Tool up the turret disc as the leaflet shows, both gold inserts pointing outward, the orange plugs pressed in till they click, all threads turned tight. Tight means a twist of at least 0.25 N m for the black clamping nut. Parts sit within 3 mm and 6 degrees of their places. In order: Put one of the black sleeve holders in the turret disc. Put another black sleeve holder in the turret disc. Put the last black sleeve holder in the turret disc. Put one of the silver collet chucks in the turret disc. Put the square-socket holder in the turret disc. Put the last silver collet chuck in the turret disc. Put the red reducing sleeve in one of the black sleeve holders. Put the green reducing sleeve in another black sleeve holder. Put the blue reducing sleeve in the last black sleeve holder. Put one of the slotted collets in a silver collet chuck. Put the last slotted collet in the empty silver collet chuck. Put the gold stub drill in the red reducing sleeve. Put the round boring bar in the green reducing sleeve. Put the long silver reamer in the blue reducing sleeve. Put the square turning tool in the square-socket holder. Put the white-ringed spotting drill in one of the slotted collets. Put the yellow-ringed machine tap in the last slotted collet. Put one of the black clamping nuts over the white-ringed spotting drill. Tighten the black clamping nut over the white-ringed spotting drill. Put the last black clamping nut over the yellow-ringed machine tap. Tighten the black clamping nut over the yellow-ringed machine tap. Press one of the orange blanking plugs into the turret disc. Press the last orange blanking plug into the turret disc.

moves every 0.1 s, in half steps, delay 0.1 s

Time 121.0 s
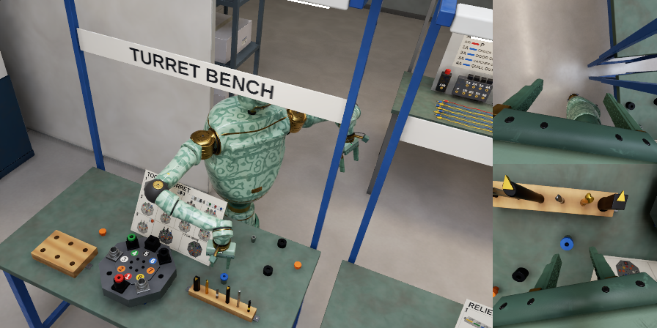C539 R502857517499600501400499509052e438780543 L641799625525594477432500426110e649770703

R513552496499494497500
R501530498
R498510499
hold
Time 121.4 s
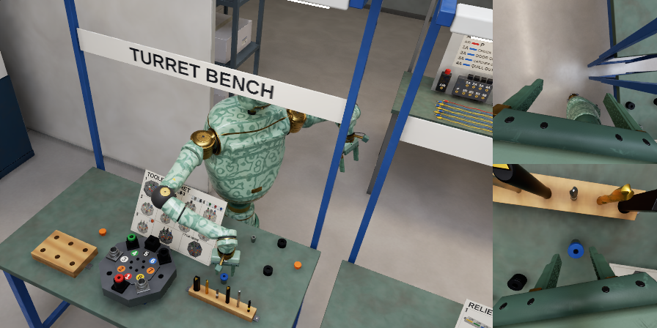C539 R504864516501600501400501506052e440784542 L641799625525594477432500426110e649770703

hold
R496516503499500502500
R496532507
R496536507
R498530504498500499500
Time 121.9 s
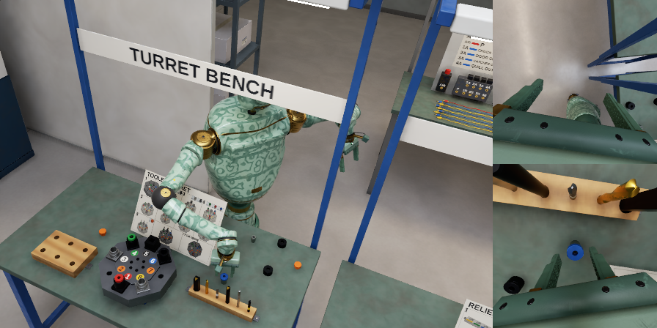C539 R504868517500600500400500506052e441786542 L641799625525594477432500426110e649770703

R499516502
hold
R500498500
hold
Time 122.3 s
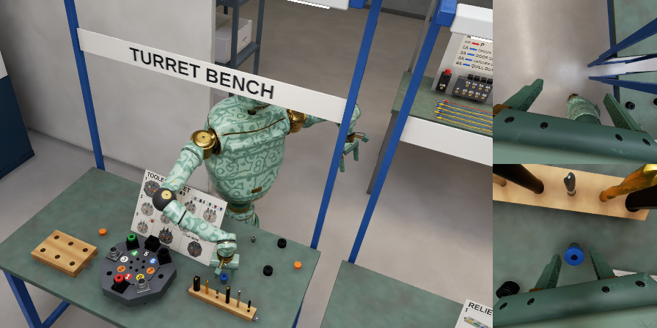C539 R504871517500600499400500506052e441787542 L641799625525594477432500426110e649770703

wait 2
R500500500500500500460
R500500500500500500460
R499500502500500500466
hold
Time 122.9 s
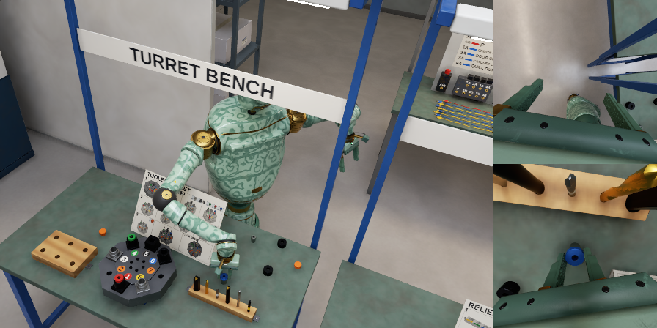C539 R504871517500600499400500506033e441787542 L641799625525594477432500426110e649770703

hold
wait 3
R490474502
R478446504
R454428506
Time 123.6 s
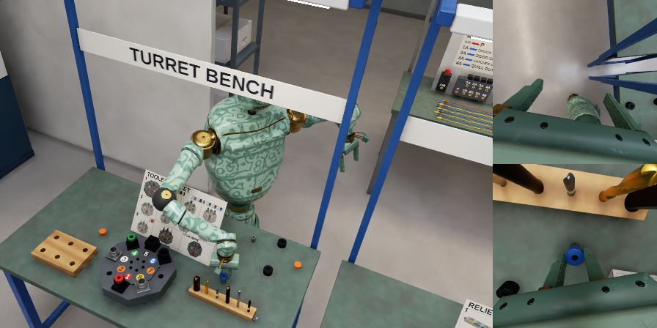C539 R503868517500600499400500506033e438785543 L641799625525594477432500426110e649770703

R430428509
R414432509
R407438510
R403440513
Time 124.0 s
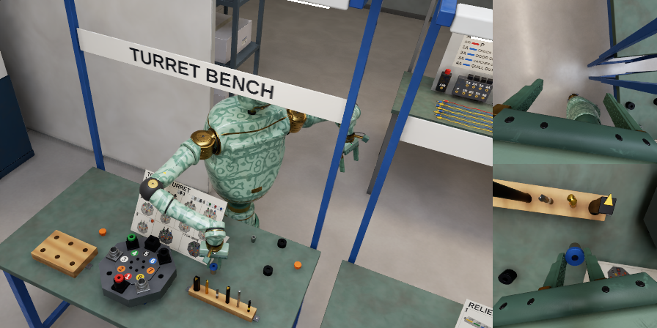C539 R488854519501600499400501506033e423778552 L641799625525594477432500426110e649770703

R403440513
R403440513
R403442513
R403442513
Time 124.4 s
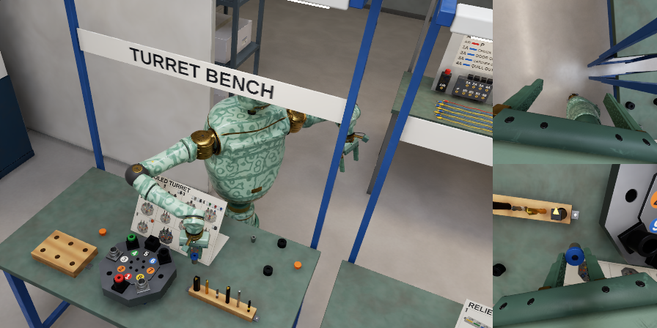C539 R468842522501600499400501506033e408773567 L641799625525594477432500426110e649770703

R401442512502502501500
R406450512
R412464513e468500562
R436494510e481506542
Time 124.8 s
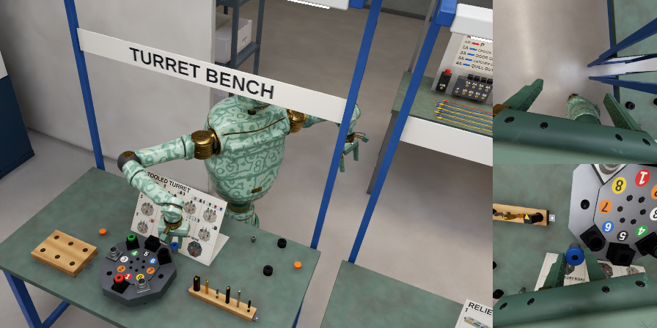C539 R448831525501600499400501506033e400771582 L641799625525594477432500426110e649770703

R464518504
R484520501
hold
hold
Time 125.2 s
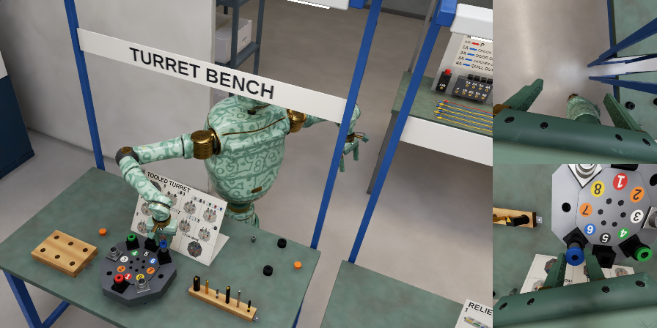C539 R442834525500600500400500507033e399772585 L641799625525594477432500426110e649770703

hold
hold
R499504502499500502500
R499510502
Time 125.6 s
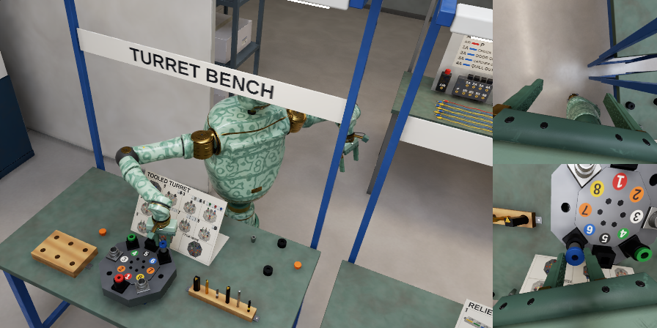C539 R441834525500600499400500507033e399772585 L641799625525594477432500426110e649770703

R499512502
R499512502
R499516502
R499518502
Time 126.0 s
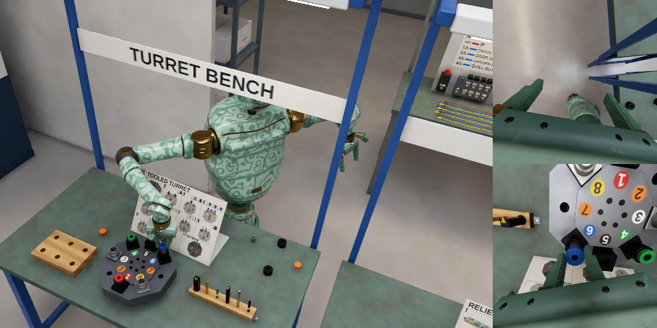C539 R441837526499600499400499507033e399772584 L641799625525594477432500426110e649770703

R500524500
R500528500
R500526500
R499518502
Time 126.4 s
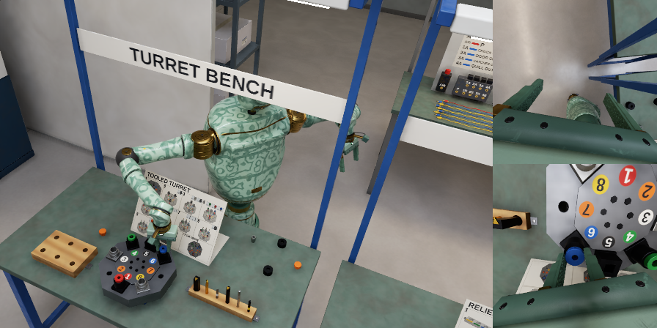C539 R441843526499600499400499507033e399772583 L641799625525594477432500426110e649770703

hold
R500502500
hold
hold
R500500500500500500514
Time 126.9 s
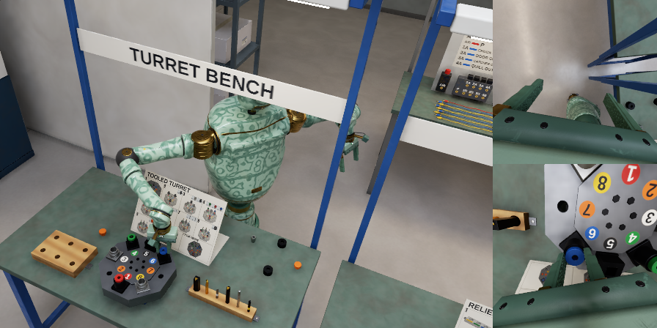C539 R441844526500600499400500507033e399772583 L641799625525594477432500426110e649770703

hold
hold
hold
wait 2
R498474495497500501500
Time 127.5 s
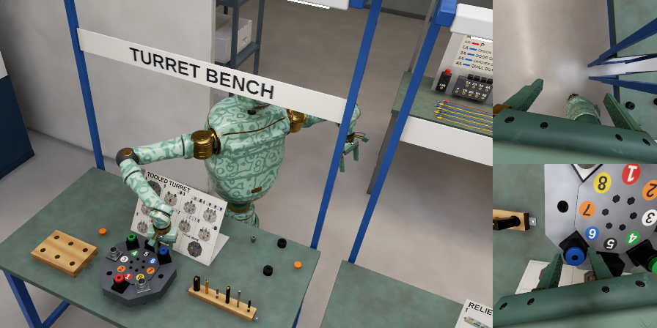C539 R441844526500600499400500507047e399772583 L641799625525594477432500426110e649770703

R496452482493500501500
R487460451488500501500
R477482418484500501500
R472502398481500502500
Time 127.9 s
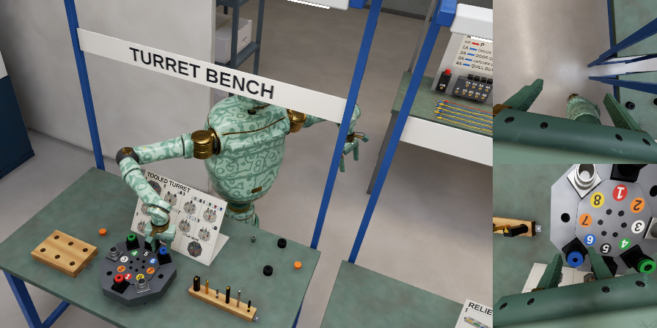C539 R439837516499600492400500507047e400772581 L641799625525594477432500426110e649770703

R469514394478500502500
R469518394478500502500
R469518394477502501500
R471520395477502501500
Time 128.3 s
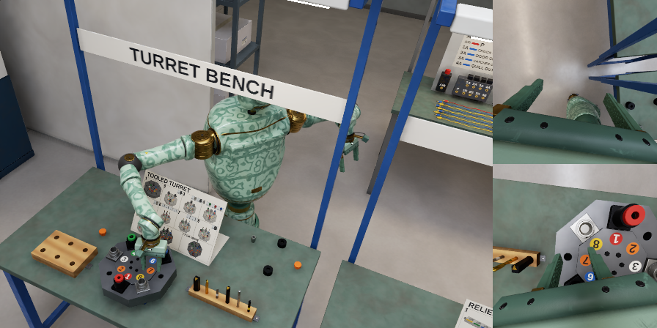C539 R433840494498597478400500508047e405773572 L641799625525594477432500426110e649770703

R469522394477500501500
R469520394476500503500
R470522397476500503500
R473526405478500502500
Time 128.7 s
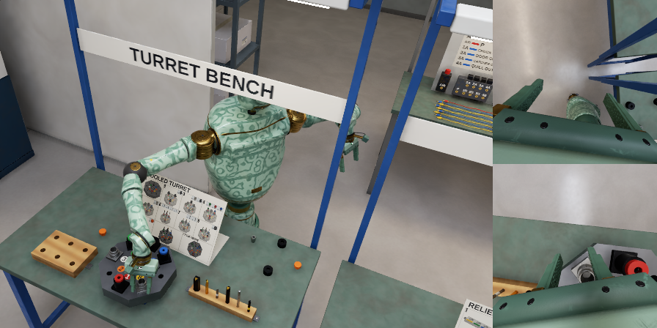C539 R427845472497593463400500508047e413775561 L641799625525594477432500426110e649770703

R477530418480500503500e549512453
R483534442483500502500
R487532464486500502500
R492524485
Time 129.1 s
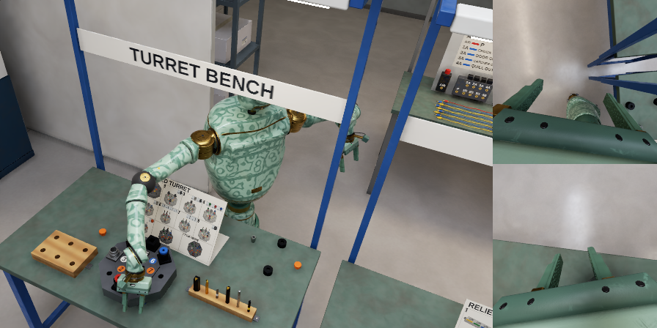C539 R423852459496588453400500508047e421778553 L641799625525594477432500426110e649770703

hold
hold
hold
B501500502
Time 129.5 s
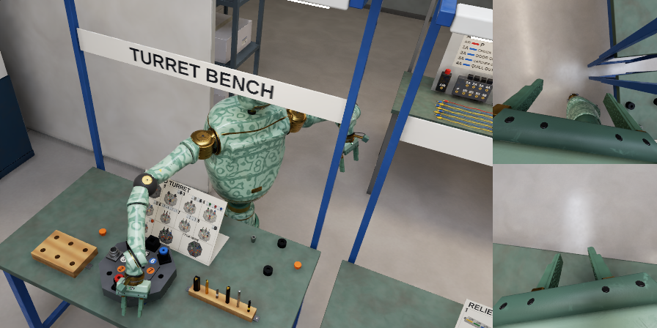C539 R423853458496588452400500508047e422779553 L641799625525594477432500426110e649770703

B505502509
B511504519
B516506529
B521508537
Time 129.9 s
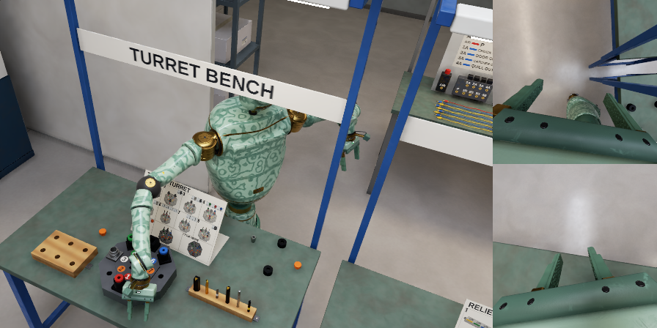C539 R436853451499588452400500503047e430779546 L645799629526594478436500423110e649770707

B525510544
B527511549
B529512554
B530512555
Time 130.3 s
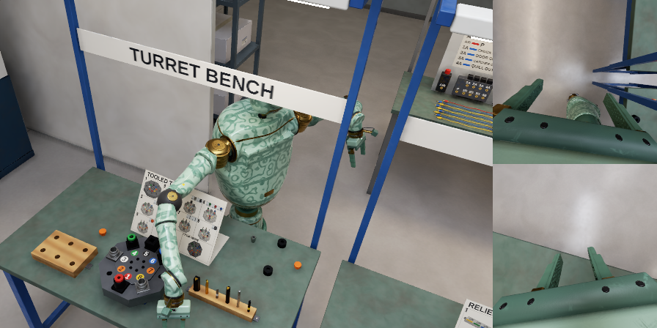C539 R474853435505588452401500490047e456779527 L657799639529594482447500415110e650770717

B530512555
B529511552
B526510547
B523509541
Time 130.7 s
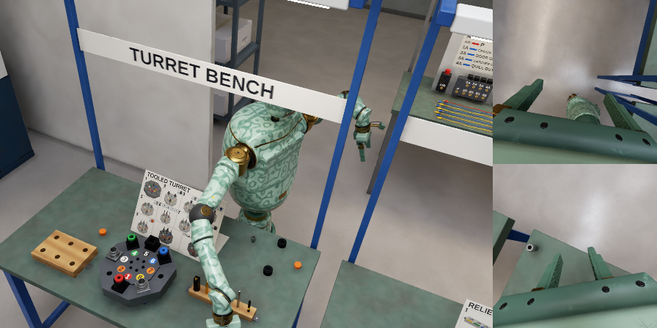C539 R518853423512588454403500475047e486779512 L668799653531594487461500408110e649770729

B518507532
B513505523
B507502513
hold
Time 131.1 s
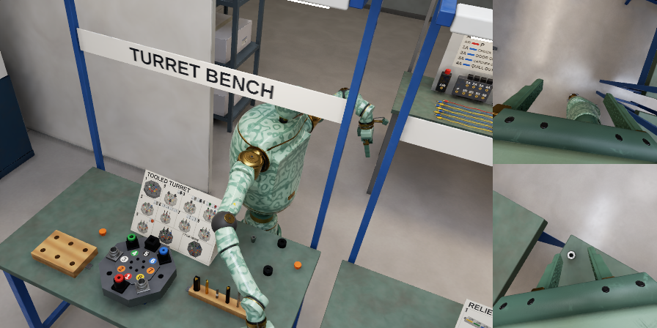C539 R540853420515588455405500468047e501779506 L673799660532594489467500405110e648770734

hold
hold
hold
hold
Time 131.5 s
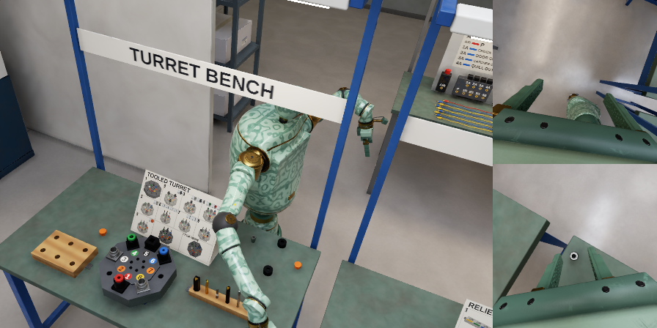C539 R539853420516588455405500468047e501779506 L672799660532594489467500405110e648770734

hold
hold
R502516501500500500496
R506536501
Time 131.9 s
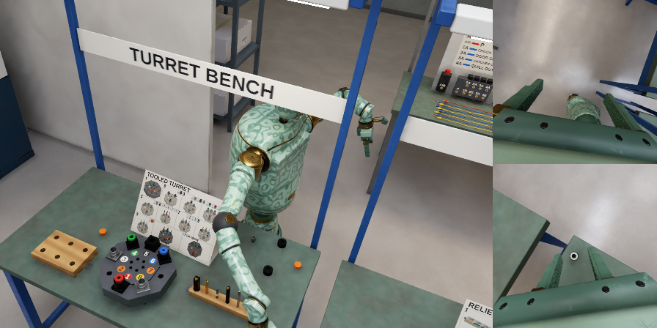C539 R539854420516588455405500468043e501779506 L672799660532594489467500405110e648770734

R508550502
R508556502
R508556502
R508552502
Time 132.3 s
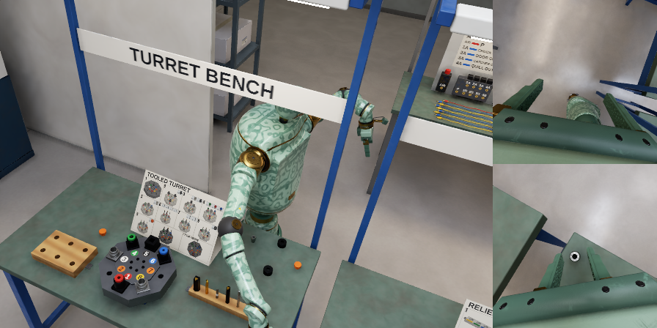C539 R541866420516588455405500468043e507785505 L672799660532594489467500405110e648770734

R504540502
R502530501
R498516499
R500504500
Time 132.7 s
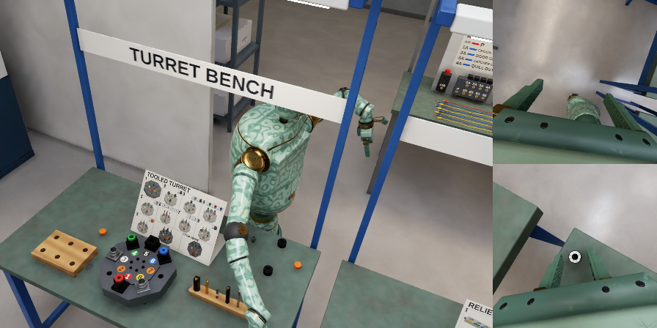C539 R542873420516588455405500468043e512790505 L672799660532594489467500405110e648770734

hold
hold
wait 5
R502500501
R502502501
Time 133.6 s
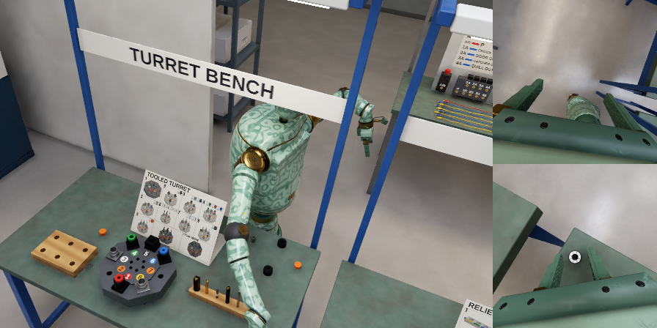C539 R542873420516588455405500468043e511790505 L672799660532594489467500405110e648770734

hold
R500502500
hold
hold
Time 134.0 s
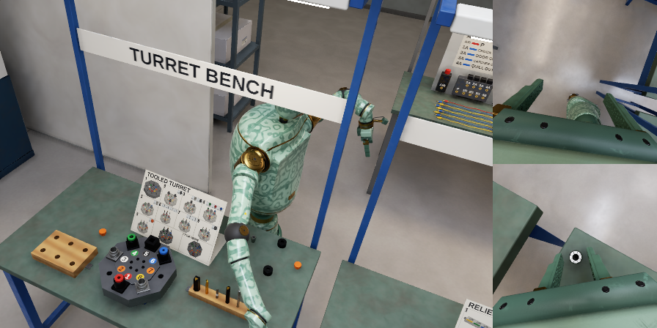C539 R542873420516588455405500468043e512791506 L672799660532594489467500405110e648770734

R498498499500500500460
R498498499500500500460
R500498500500500500465
hold
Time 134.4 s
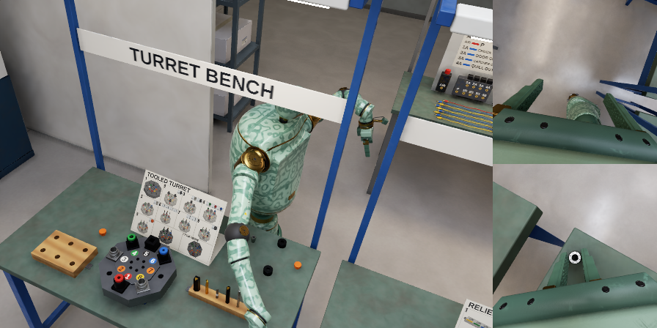C539 R542873420516588455405500468024e512791506 L672799660532594489467500405110e648770734

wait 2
R492472507500502500500
R482446518500504500500
R464430535500506500500
R448428552501508498500
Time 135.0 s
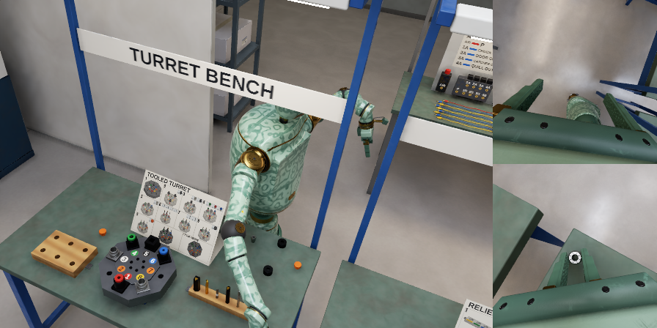C539 R540866422514588454405500470024e501782506 L672799660532594489467500405110e648770734

R436430563501510498500
R429434567501510498500
R429438567500508500500
R429438567500508500500e403480565
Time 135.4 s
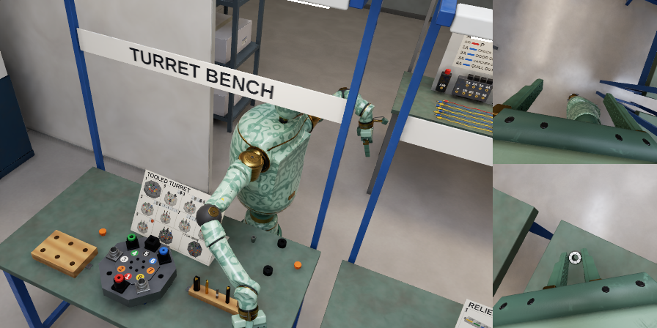C539 R526852435512587453403500476024e478774516 L672799660532594489467500405110e648770734

R431440568502510501500e412490569
R429440567503510499500
R433442564503510499500
R438448558502508501500
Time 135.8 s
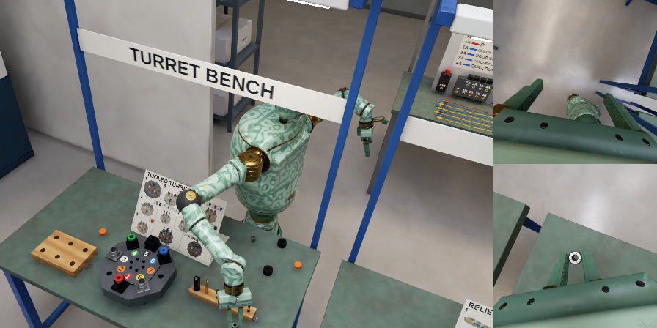C539 R512839449509588452402501483024e461771531 L672799660532594489467500405110e649770734

R450458548500506500500
R462468534500504500500
R478482520e485500524
hold
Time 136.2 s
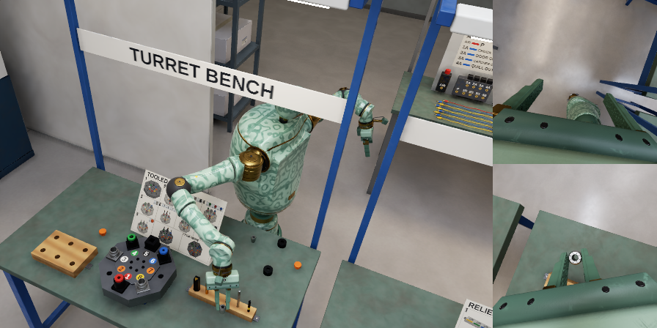C539 R502832458507587452401501486024e455769541 L672799660532594489467500405110e648770734

hold
hold
hold
B494498496
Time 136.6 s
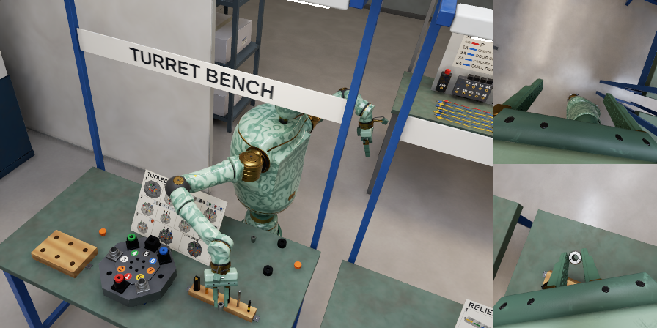C539 R502831458507588452401500487024e455770541 L672799660532594489467500405110e649771734

B484495489
B472492481
B462489474
B454486468
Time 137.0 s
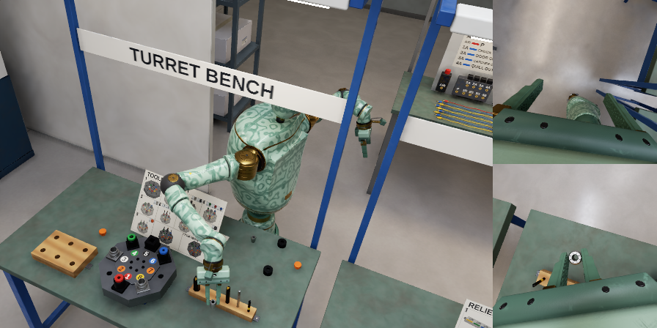C539 R488832462505588452400500490024e440770549 L665799658532594488464500407110e643771733

B450485465
B448485464
R499498502 B450486465
B455487468
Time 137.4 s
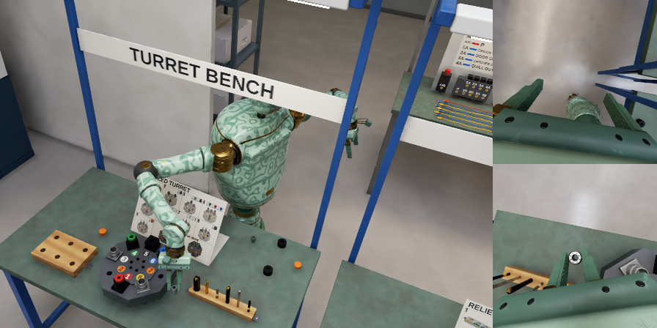C539 R450832477500588452400500500024e411770569 L646799654530594485455500411110e632771730

B463489474
B473492481
B484495489
hold
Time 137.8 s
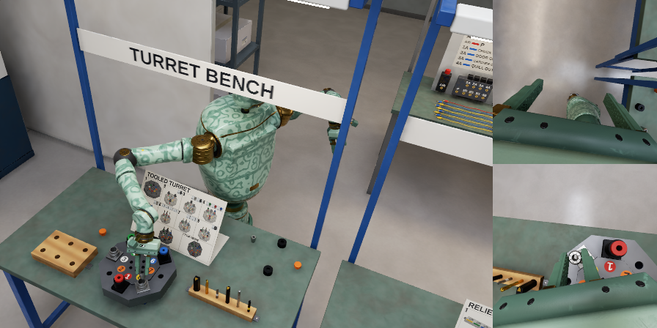C539 R425831490497588452400501507024e396770582 L633799652530594483449500414110e626771730

hold
hold
hold
R497498501500502500500
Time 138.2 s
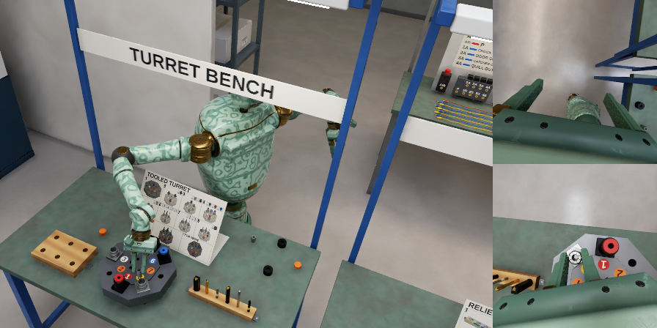C539 R424831490497588452400500508024e395770582 L633799652529594483448500414110e625771730

hold
hold
hold
hold
